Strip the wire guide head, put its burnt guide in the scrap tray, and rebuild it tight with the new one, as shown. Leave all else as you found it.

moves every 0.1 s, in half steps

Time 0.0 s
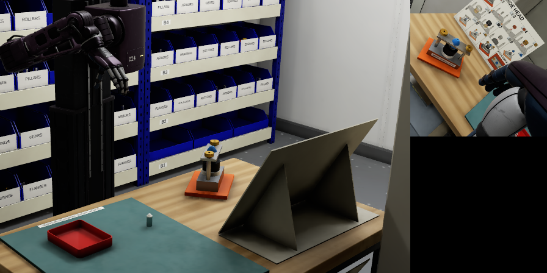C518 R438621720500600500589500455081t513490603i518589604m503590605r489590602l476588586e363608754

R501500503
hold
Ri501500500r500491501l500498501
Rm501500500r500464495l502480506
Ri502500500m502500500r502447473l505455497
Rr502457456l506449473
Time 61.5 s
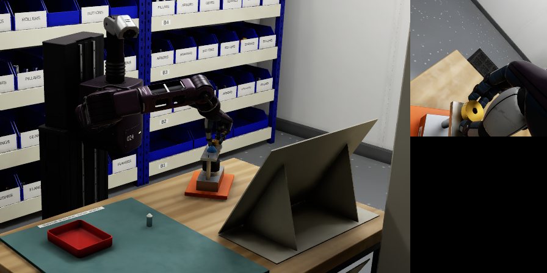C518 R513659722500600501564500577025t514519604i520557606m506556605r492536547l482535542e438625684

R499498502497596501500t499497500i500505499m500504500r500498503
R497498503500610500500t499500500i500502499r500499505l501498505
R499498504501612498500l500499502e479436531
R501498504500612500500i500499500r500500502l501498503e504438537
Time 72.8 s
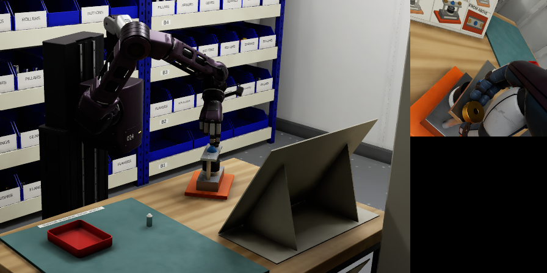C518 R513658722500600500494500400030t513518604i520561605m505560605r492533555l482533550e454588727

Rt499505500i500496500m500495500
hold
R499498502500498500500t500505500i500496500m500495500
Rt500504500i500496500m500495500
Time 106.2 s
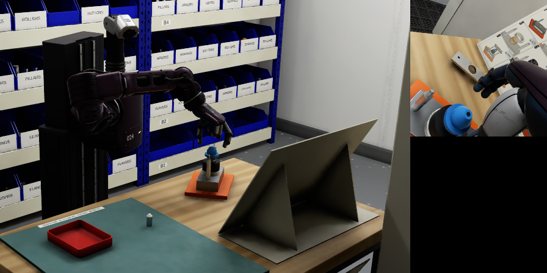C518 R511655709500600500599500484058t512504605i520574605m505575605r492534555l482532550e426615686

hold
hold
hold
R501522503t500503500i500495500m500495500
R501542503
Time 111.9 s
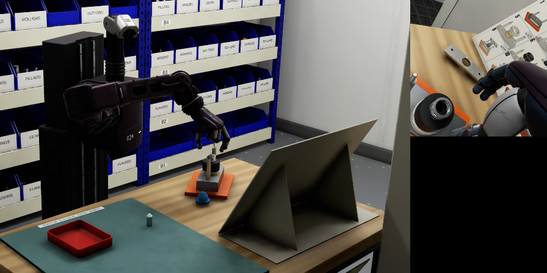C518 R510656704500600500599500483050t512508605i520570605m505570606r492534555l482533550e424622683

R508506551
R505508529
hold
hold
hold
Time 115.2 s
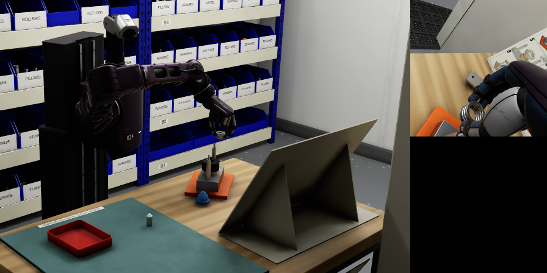C518 R518654727500600500599500484021t513520605i519553605m505553606r492535548l482534544e440610692

R530562569t499512498m500492497e561496525
R518584546t500514497i500495499r500501499e551514513
R509594522m500491496e538528500
R504590508
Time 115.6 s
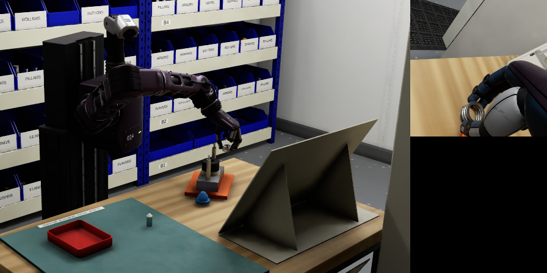C518 R523670737500600500599500484020t512520605i520553605m505553606r492536547l482535543e451612696

R499578504
R499564504
R499548502
R499534502
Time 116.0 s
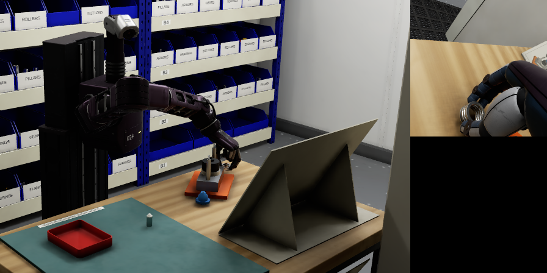C518 R523684738500600500599500484020t512520605i520553605m505553606r492536547l482535543e456619694

R499518502
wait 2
Rt501510498i499497499m500493498
Rt500504499i500499499m500498499
Rt500499500i500501500m500501500
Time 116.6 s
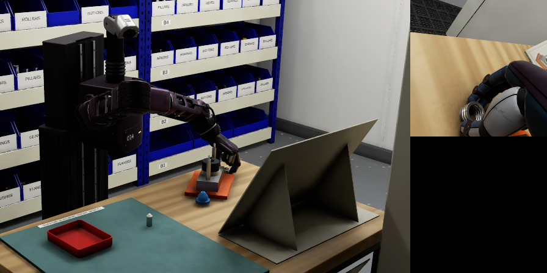C518 R523686738500600500599500484021t513520605i520553605m505553606r492536547l482535543e456620694

Rt500497500i500503500m500503500
Rt500495500i500505500m500505500
Rt500485499i500517500m500518499r500500503l500500501
Rt500480499i500524500m500524499r500499503l500498504
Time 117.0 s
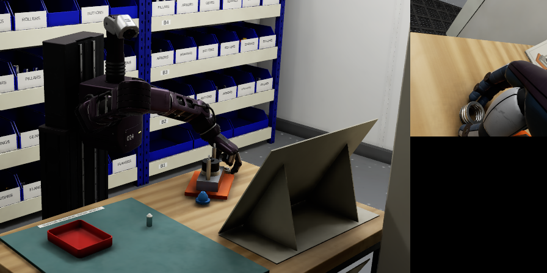C518 R523686738500600500599500484035t512513605i520560605m505561606r492536548l482535543e456620694

Rt500485500r500498506l500499503
Rt500493500m500509500r500499503
Rr500500503l501499502
Rr500500502l501499503
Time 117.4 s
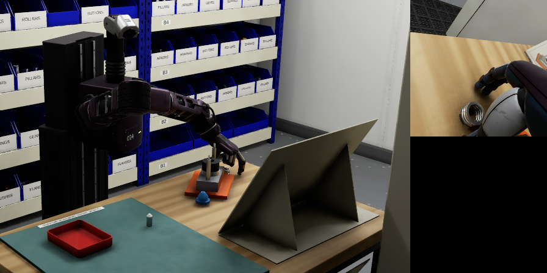C518 R523686738500600500599500484068t512499605i520579605m506580605r492534553l482533547e456620694

hold
R499494502r500500502
R499468502l500500501
R498438499r500500501e475466504
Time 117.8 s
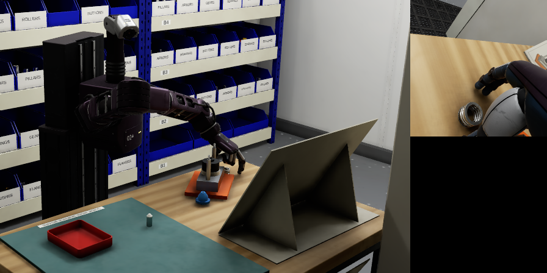C518 R523684738500600500599500484068t512498605i520580605m506580606r492534555l482532549e456619694

R491414484e456458500
R482406465e438466490
R470422439e424490475
R463444420e417510466
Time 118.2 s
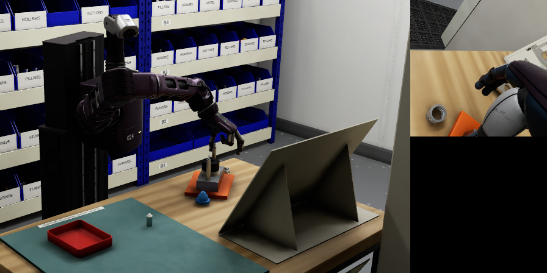C518 R520666730500600500599500484068t512499605i520580605m506580606r492534555l482532550e444613691

R460462411e419522465
R464474418
R469490435
R477502450
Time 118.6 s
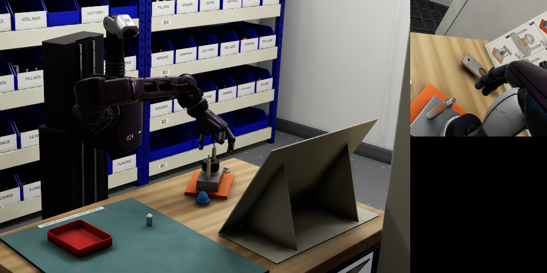C518 R512661713500600501599500484068t512499605i520580605m506580606r492534555l482532550e429618685

R487506475
R496504492
hold
hold
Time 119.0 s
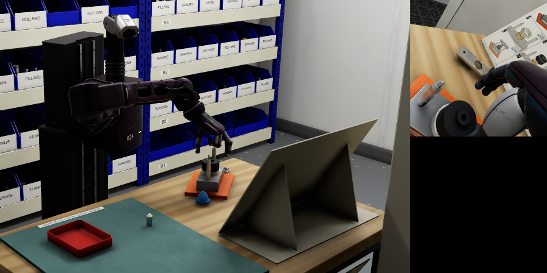C518 R511662709500600500599500484068t512499605i520580605m506580606r492534555l482532550e427621683

R499498502
hold
R499510502t500504500i500495500m500495500
R501534503
R501544503t500504500i500495500m500495500
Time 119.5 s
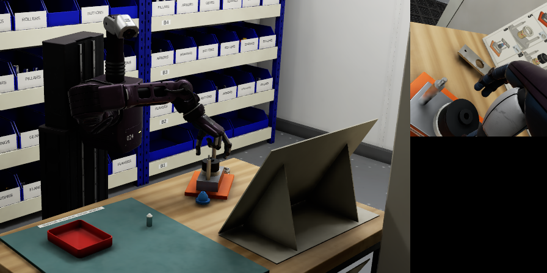C518 R511664709500600500599500484062t512501605i520576605m506576606r492534555l482532550e427622683

R499540502t500504500i500495500m500495500
R499524502t500504500i500495500m500495500
R499510502t500504500i500495500m500495500
Rt500504500i500495500m500495500
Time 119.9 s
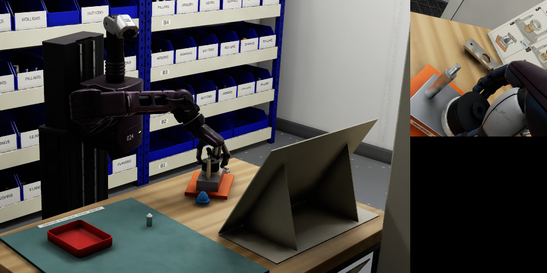C518 R511670709500600500599500484052t513506605i520570605m505570606r492534555l482532550e427624682

Rt500504500i500495500m500495500
Rt500504500i500495500m500495500
Rt500499500i500495500m500494500
Rt500503500i500499500m500498499
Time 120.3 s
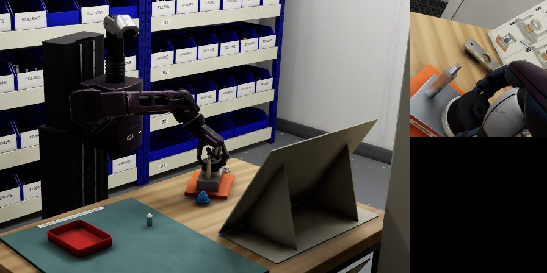C518 R511670709500600500599500484046t513507605i520565605m505565606r492534555l482532550e427624682

Rt501509500i499498500m500498499r500500499l500501499
Rt501514499i499497500m500496499r500500497l501500498
R499488502i499496500m500495499l501500498
R499466502t500513498i500493499m500493498l501500498e494482506
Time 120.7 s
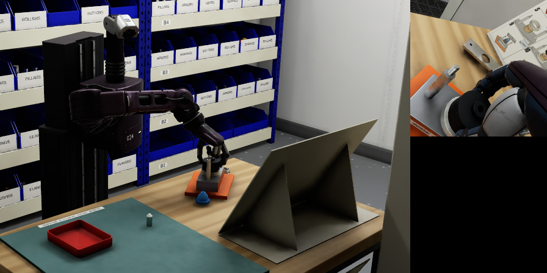C518 R511669709500600500599500484044t513510605i520566606m505566606r492534553l483533548e427624682

R502440501i500492499m500492498r500500498l500500498
R506418496r500500498l500500498
R520430479i499493499r500500498l500500498
R541464453
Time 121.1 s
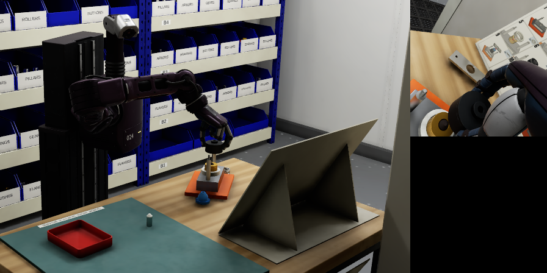C518 R513655706500600500599500484043t512509604i520565605m506565605r492534551l482533545e427619684

R558508435t501514499r500500498l500501498
R564538429e540516499
R562554428e542522499
R559558431r500501498l500501499e547528499
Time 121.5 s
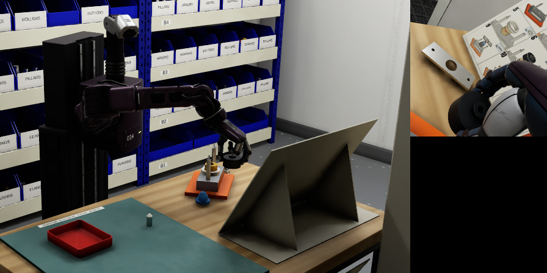C518 R526663691500600501599501484043t512509604i520565605m506565605r492534549l482534544e436621685

R555562436e547534499
R547568446e543538497
R534568461e532536498
R520564477r499501499l500501500e520532496
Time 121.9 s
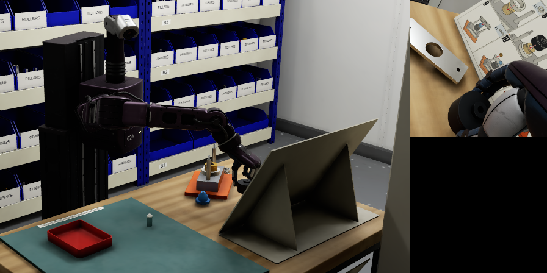C518 R535676681500600501599501484043t512509604i520565605m506565605r492535547l482535543e445628685

R510556489e514526496
R503542497e506520496
R500526500e501510498
R499512502
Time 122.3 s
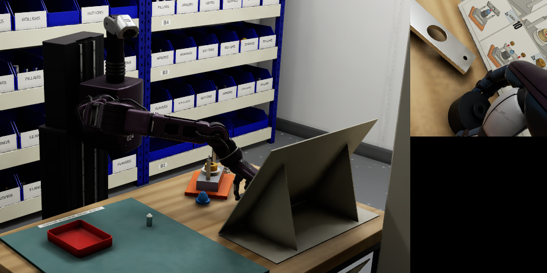C518 R536684679500600500599500484043t512509604i520564605m506565605r491536547l482535543e447632684

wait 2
Rt501510499i499495499m499495499
Rt500503500i500498500m500498500
Rt500499500i500501500m500501500
Rt500497500i500503500m501503500
Rt500495500i500505500m500505500
Rt500486500i500517500m500516500r500500503l500498502
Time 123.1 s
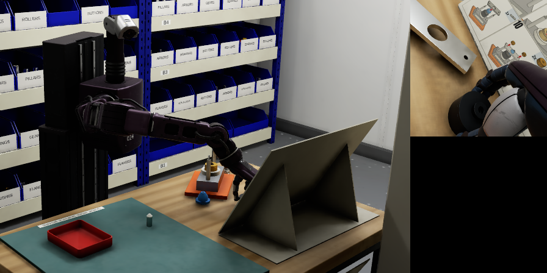C518 R536684680500600500599500484050t512505604i520568605m506568605r491536547l482535543e447632684

Rt500491500i500514500m500514500r500499503l500499502
Rr500498506l500499503
Rr500500503
Rr500500503l501498503
